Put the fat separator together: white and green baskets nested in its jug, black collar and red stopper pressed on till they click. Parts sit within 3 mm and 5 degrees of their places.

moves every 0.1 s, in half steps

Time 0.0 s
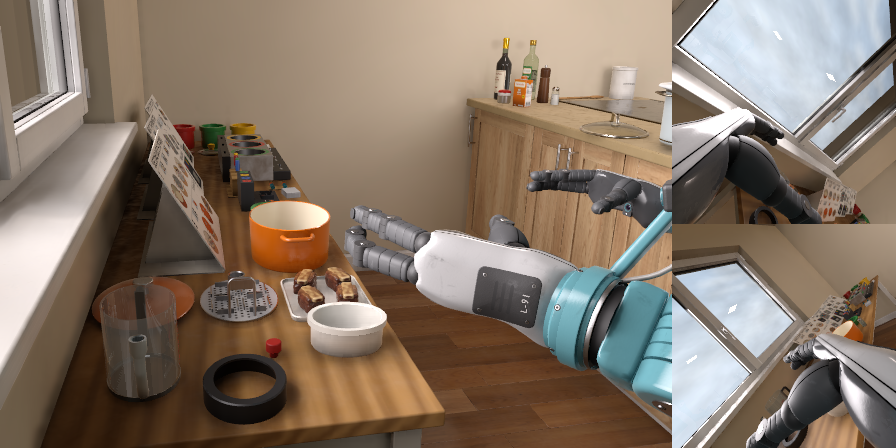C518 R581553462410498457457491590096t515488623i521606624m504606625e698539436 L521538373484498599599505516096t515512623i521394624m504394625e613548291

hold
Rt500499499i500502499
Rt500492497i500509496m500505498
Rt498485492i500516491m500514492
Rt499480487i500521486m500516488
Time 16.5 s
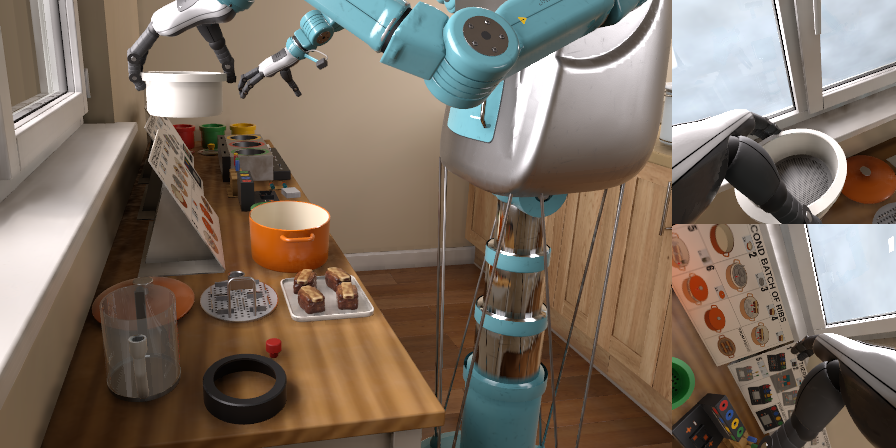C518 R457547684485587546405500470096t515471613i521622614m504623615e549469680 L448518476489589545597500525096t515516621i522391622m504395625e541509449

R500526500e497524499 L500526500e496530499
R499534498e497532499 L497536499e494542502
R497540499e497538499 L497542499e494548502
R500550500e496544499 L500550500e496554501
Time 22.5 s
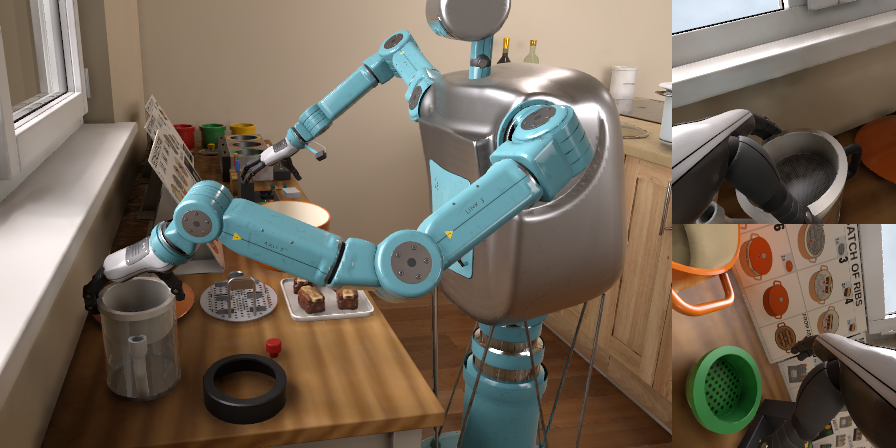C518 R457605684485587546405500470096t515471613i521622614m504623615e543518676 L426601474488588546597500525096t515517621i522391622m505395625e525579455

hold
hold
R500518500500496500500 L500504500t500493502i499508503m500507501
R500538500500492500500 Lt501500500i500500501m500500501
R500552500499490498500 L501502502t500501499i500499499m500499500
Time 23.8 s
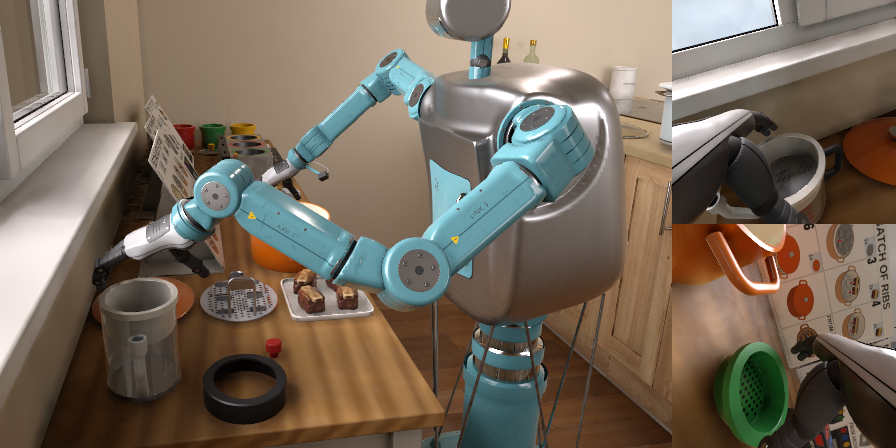C518 R457620684482588544407500462096t515471613i521622614m504623615e541529678 L434594480488589545597500526096t514528614i521379614m504377614e528582454

L578480562492496496500m500502502
L583488565494496496500
L586494566495496498500t502501500
L583502565493496498500e521524506
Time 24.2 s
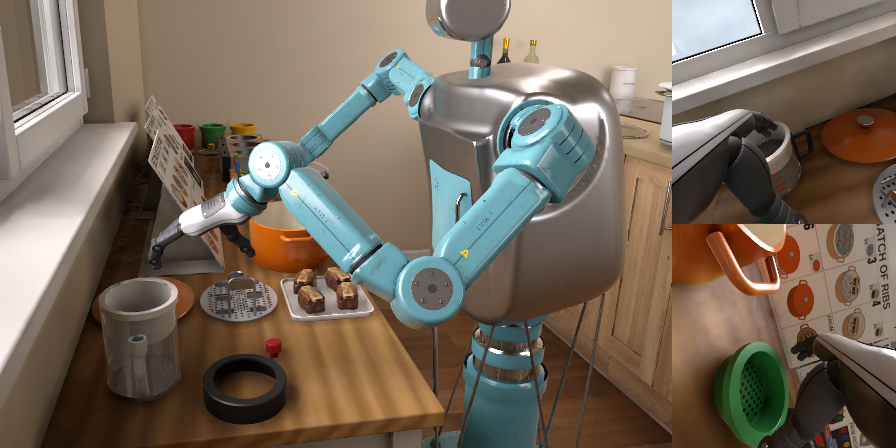C518 R457620684482588544407500462096t515471613i521622614m504623615e541529678 L449591492488591541596500529096t513527614i521379614m504378616e534589454

L581512565492498496500
L578530560494498496500
L569546553494498496500
L549556538495498498500
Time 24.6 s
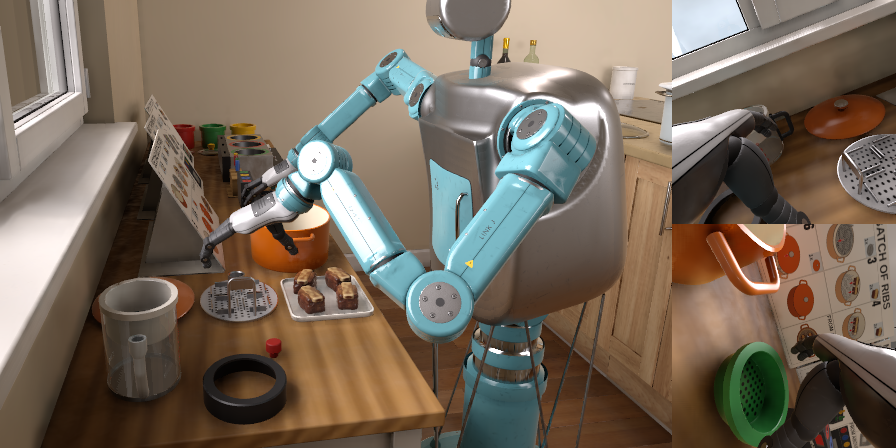C518 R457620684482588544407500462096t515471613i521622614m504623615e541529678 L467596506488593535595500532096t515528614i521379614m504379616e539596457

L529560524497498497500
L515554512
L506544504
L503524501
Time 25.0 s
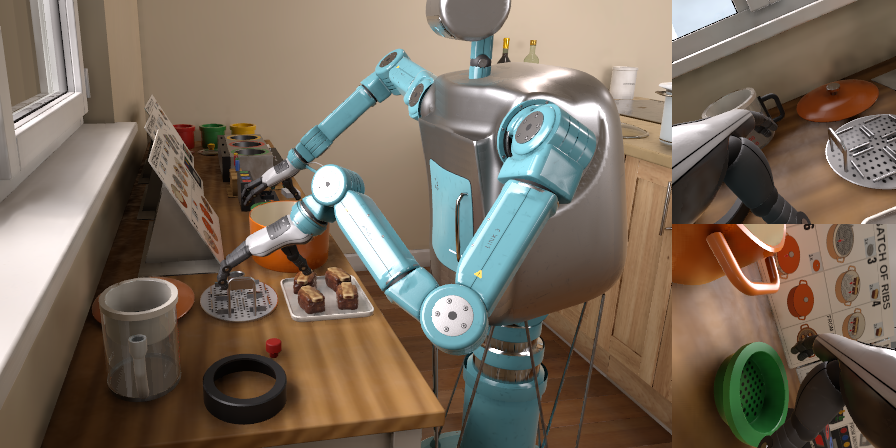C518 R457620684482588544407500462096t515471613i521622614m504623615e541529678 L471607510489593534594499533096t515528614i521379614m504379616e546601458

hold
hold
R501510502t500503502i500495503m500498502
R501520502t500505504i500493505m500495504
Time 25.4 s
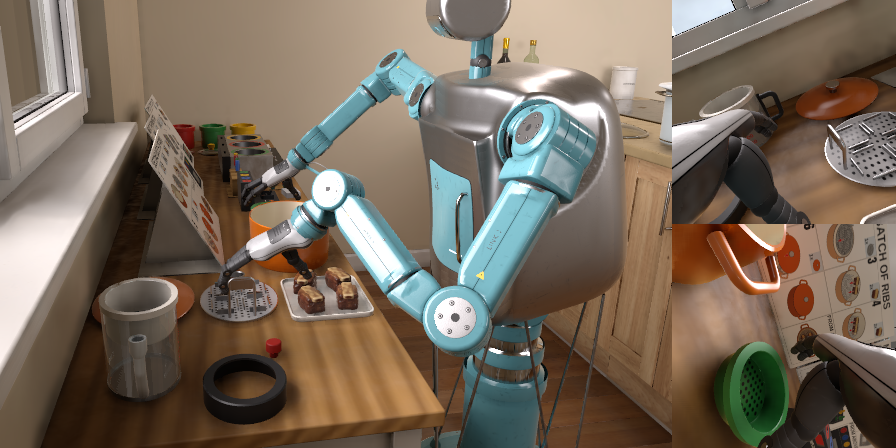C518 R457621684482588544407500462096t515472614i521622614m504622615e541530678 L471608510489593534594499533096t515528614i521379614m504379616e546601458

R500524500t500505503
R500526500i500494504m500495504
R500522500i500493504m500495503
R500516500t500501501i500493504m500495504
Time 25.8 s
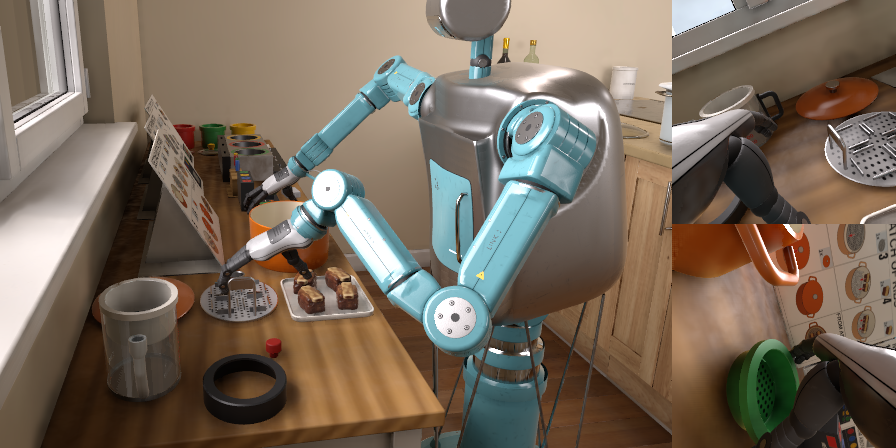C518 R457626684482588544407500462096t515477617i521614619m504617619e540534678 L471608510489593534594499533096t515528614i521379614m504379616e546601458

R500508500t500502501i500497502m500494503
Rt500504502i500501499m500495503
Rt500499500m500494503
Rm500495502
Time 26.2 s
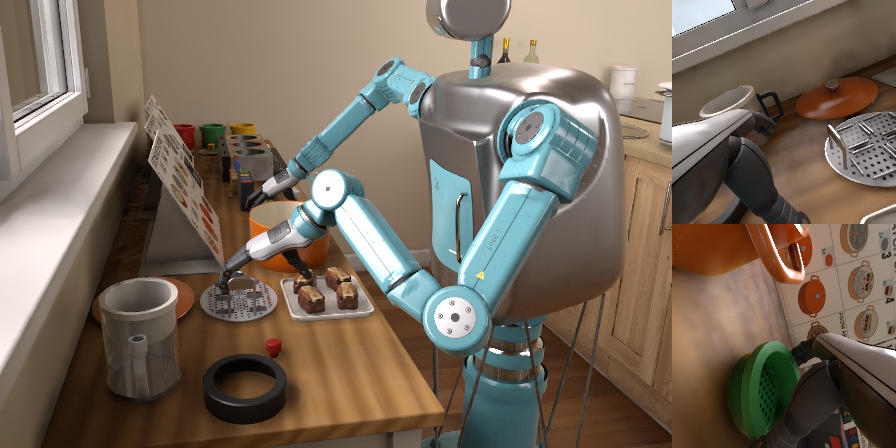C518 R457627684482588544407500462096t515479618i521612621m504609624e540535678 L471608510489593534594499533096t515528614i521379614m504379616e546601458

Rm500495502 L500502500
Rm500495501
Rt500501500m500501500
Rt500512504i500496501m500499500
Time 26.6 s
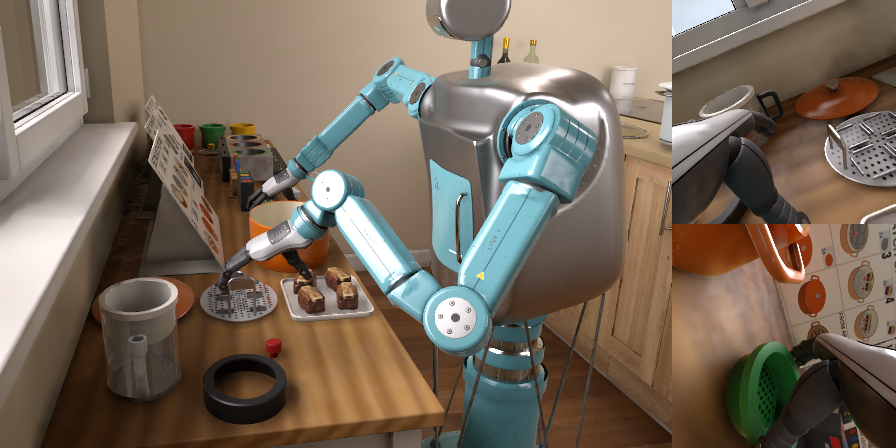C518 R457627684482588544407500462096t515476617i521612620m504606625e540535678 L471609510489593534594499533096t515528614i521379614m504379616e546601458

Rt500520506i500491503m500496500
Rt500523506i500487504m500491501
Rt500518505m500488502
R500502500m500487502
hold
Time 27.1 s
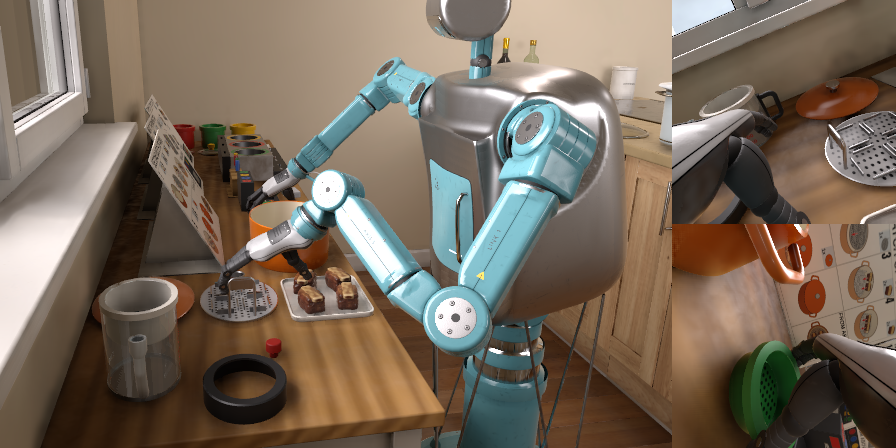C518 R457627684482588544407500462096t515483620i521609621m504608625e540535678 L471609510489593534594499533096t515528614i521379614m504379616e546601458

hold
R500480500
R498458501t501516503
R499434496
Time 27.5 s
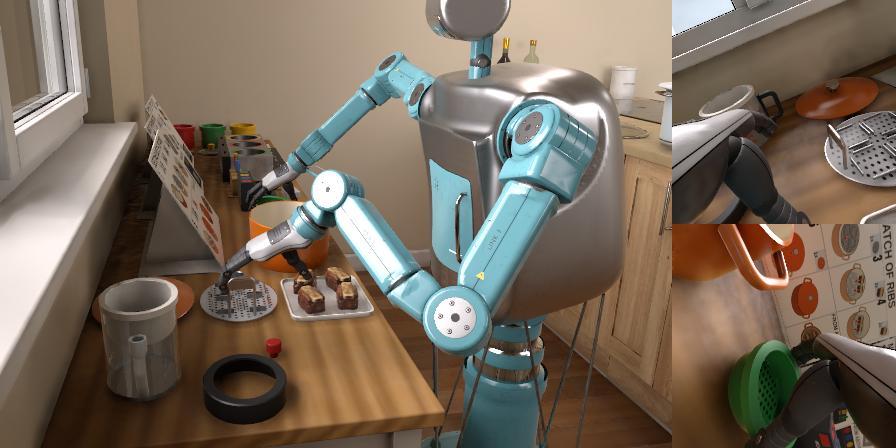C518 R457621684482588544407500462096t516484621i521610621m504609625e541531678 L471609510489594534594499533096t515528614i521379614m504379616e546601458

R499420490500502500500
R497408484t498514503i499487504m501485502
R496402476500502500500
R494404464500504500500
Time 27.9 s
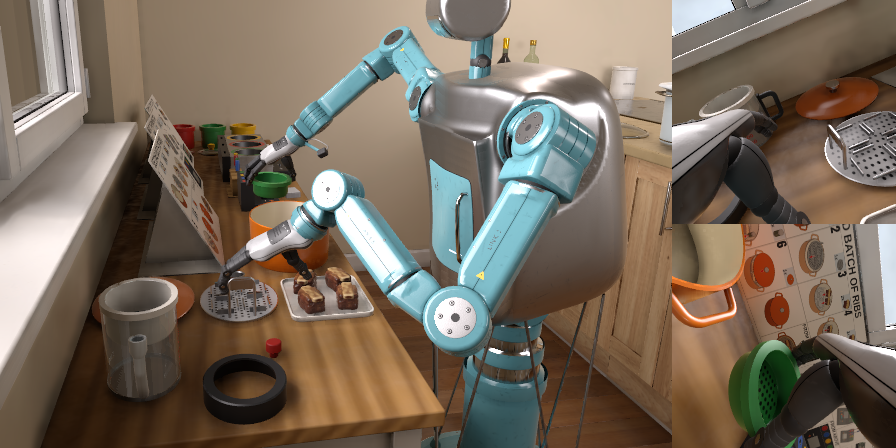C518 R456601680483588545407500464096t517484621i521610621m504609625e543515675 L471609510489594534594499533096t515528614i521379614m504379616e546601458

R493408454t497514503
R489416443500504500500
R487424432
R489436424499504498500
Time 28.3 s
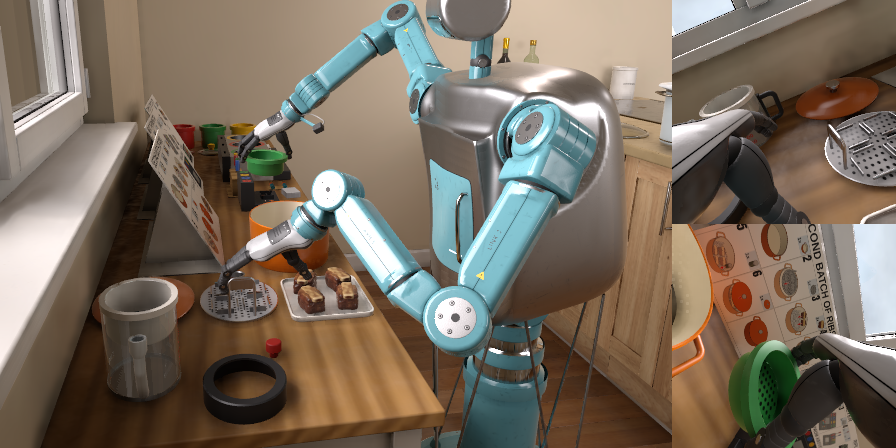C518 R454583667484588546406500466096t516484621i521610621m504609625e542500667 L471609510489594534594499533096t515528614i521379614m504379616e546601458

R488446415
R485458408498504501500t497513503i500487504
R484470404
R483480402500502500500e456490477
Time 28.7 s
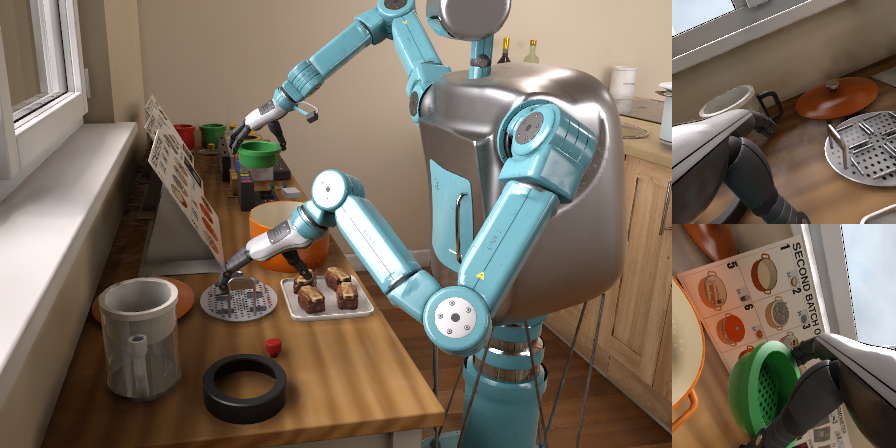C518 R452576649485588545405500469096t515483621i521609622m504608625e538494661 L471609510489594534594499533096t515528614i521379614m504379616e546601458

R483488400500504500500e445488468
R483496400e440492466
R484502404500502500500e437508475
R486504416e441516482
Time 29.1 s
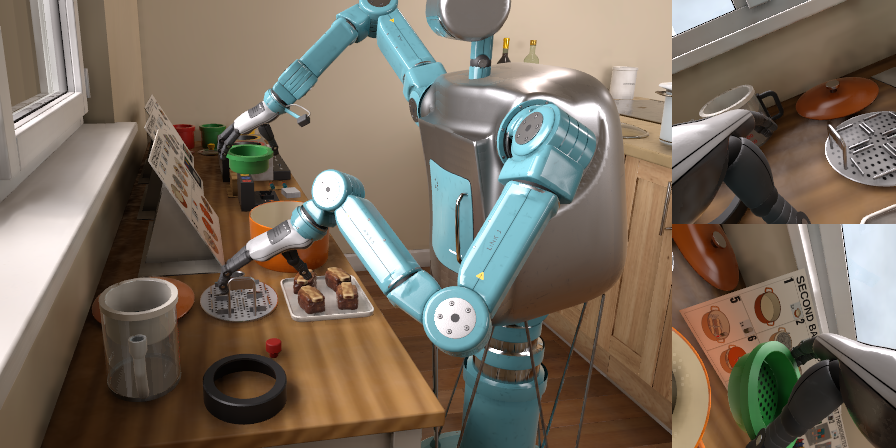C518 R449575626487588547404501471096t515483621i522609622m504608625e525493654 L471608510489594534594499533096t515528614i521379614m504379616e546601458

R489506430498500501500e451518485
R491504444e460512482 L500500500
R493504456e470510485
R496504476t498513502e483508493
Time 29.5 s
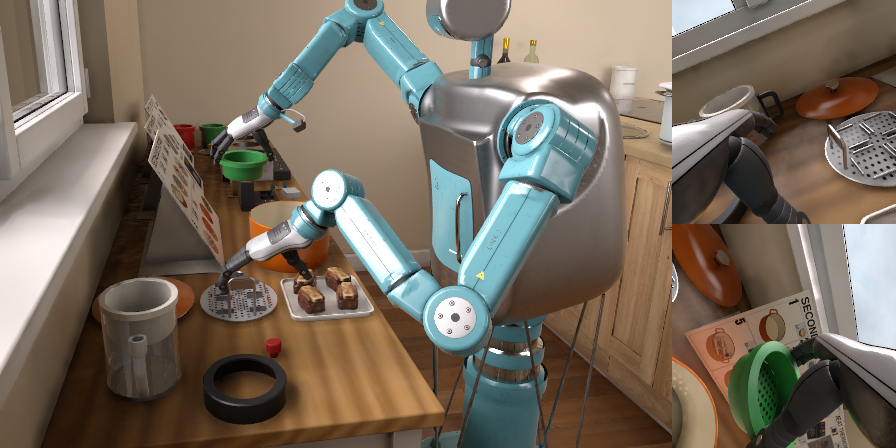C518 R447576615487588546404501471096t515483621i522609622m504608625e516496650 L471609510489594534594499533096t515528614i521379614m504379616e546601458

R497502492
hold
hold
B500501500
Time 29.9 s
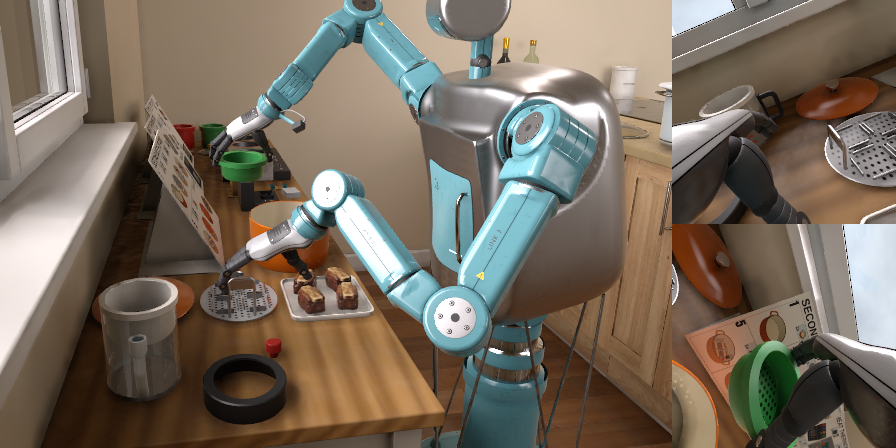C518 R447576614487588546404500471096t515484621i522609622m504608625e515496650 L471608510489593534594499533096t515528614i521379614m504379616e546601458

B500506500
B499516499
B499528499
Rt499512503i499487504m500484502 B499539499
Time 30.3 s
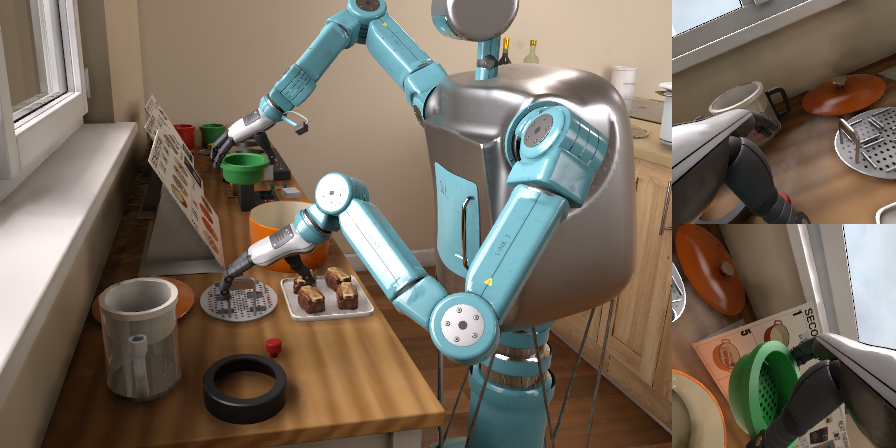C518 R449576606487588546404500471096t515484621i522609622m504608625e517496644 L474608502489594534595499533096t515528614i521379614m504379616e548601452

B498548499
B498555498
B498559498
B498562498
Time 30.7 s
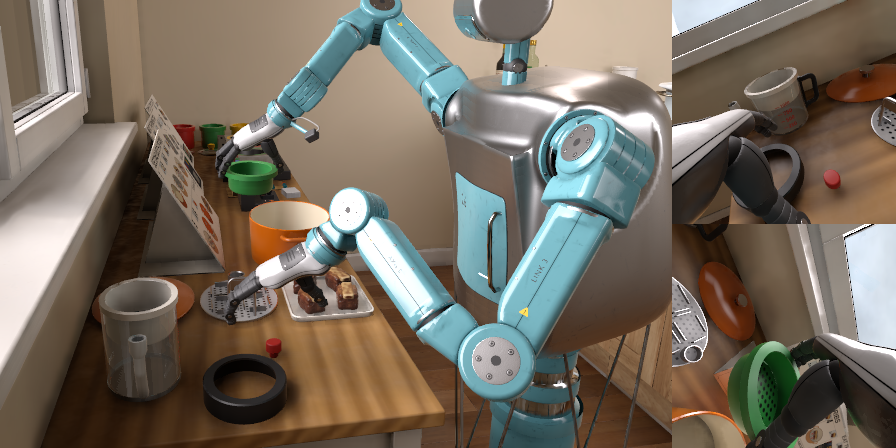C518 R455576586487588546404500472096t515482620i521608622m504607626e524496621 L479608481489594534595499532096t515528614i521379614m504379616e553601429

B498564498
B498563498
B498559499
B498554499
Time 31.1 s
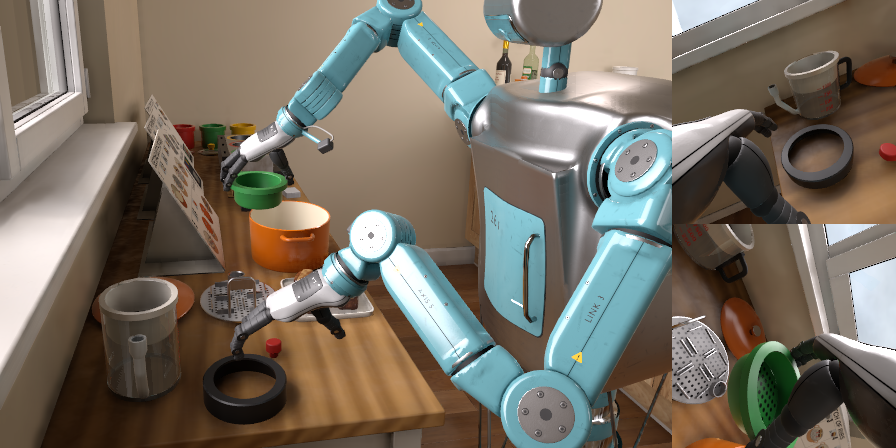C518 R463576557487588546404500472096t515482620i521608622m504607626e531496595 L487608452489593534595499532096t515528614i521379614m504379616e560601402

B498547499
B499538499
B499527499
B499516499
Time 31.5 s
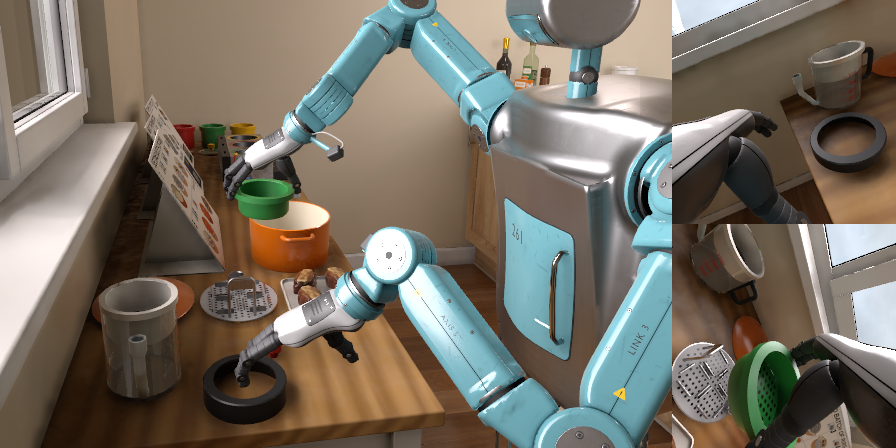C518 R467576542487588546404500473096t515482620i521608622m504607626e536496578 L490609437490593534595499531096t515528614i521379614m504379616e564601385

hold
hold
hold
hold
